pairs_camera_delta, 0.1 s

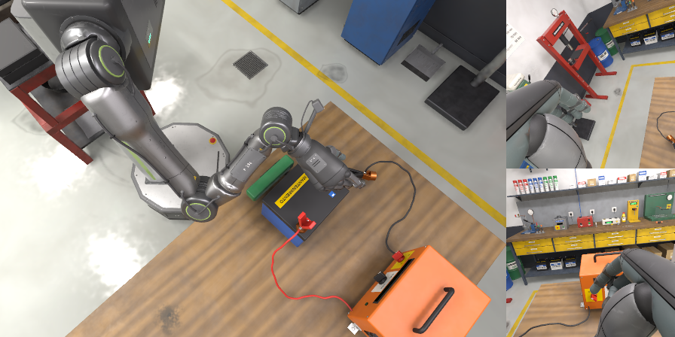R 255 4 833, 66 11 75, 43 76 -49, 48, tips 18 11 148, 18 100 149, 8 52 88, -11 48 79, -25 47 71. L 270 -399 543, -1 37 93, -100 -2 0, 114, tips 18 13 147, 25 -124 148, 5 -124 149, -15 -125 145, -33 -123 122. Camera 2006, 0 -37 -93

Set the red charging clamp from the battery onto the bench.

R: position x=-39 y=+34 z=-11 rotation rx=+0.6 ry=-1.6 rz=-5.3 grip=-1 thumb thumb_x=+0 thumb_y=+0 thumb_z=+0 index index_x=+0 index_y=+1 index_z=+0 middle middle_x=+0 middle_y=+0 middle_z=+0 ring ring_x=+0 ring_y=+1 ring_z=-1 little little_x=+0 little_y=+0 little_z=+0 | L: position x=+0 y=-1 z=+0 rotation rx=-0.1 ry=+0.0 rz=+0.0
